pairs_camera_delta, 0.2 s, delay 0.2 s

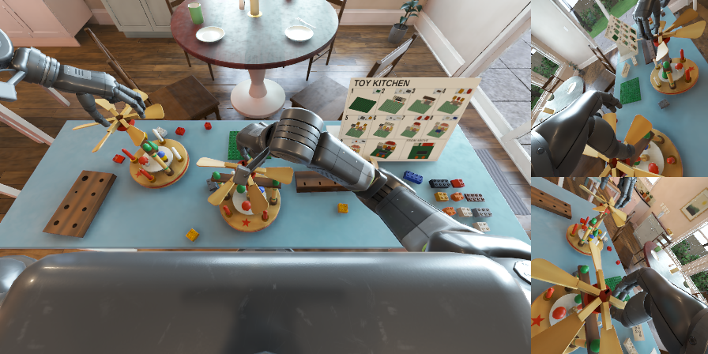R -33 -49 505, 0 39 92, -67 -68 29, 18, tips 15 30 124, 24 62 126, 7 63 126, -10 43 57, -22 42 51. L -378 -159 504, 0 46 89, -90 38 -20, 74, tips 15 -2 125, 24 -92 126, 6 -92 126, -10 -40 66, -21 -39 60. Base. Head 0 62. Camera 705, 0 -47 -88

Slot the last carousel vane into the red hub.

R: position x=+3 y=-10 z=-14 rotation rx=-0.1 ry=-0.2 rz=-0.6 grip=+5 thumb thumb_x=+0 thumb_y=-2 thumb_z=+0 index index_x=-1 index_y=+4 index_z=+0 middle middle_x=+0 middle_y=+3 middle_z=+0 ring ring_x=+0 ring_y=-2 ring_z=+6 little little_x=+1 little_y=-3 little_z=+3 | L: position x=+0 y=+0 z=+0 grip=+1 thumb thumb_x=+0 thumb_y=+1 thumb_z=+0 index index_x=+0 index_y=+0 index_z=+0 middle middle_x=+0 middle_y=+0 middle_z=+0 ring ring_x=+0 ring_y=+0 ring_z=+0 little little_x=+0 little_y=+0 little_z=+0 | base forward=+0 left=+0 turn_left=+0.0
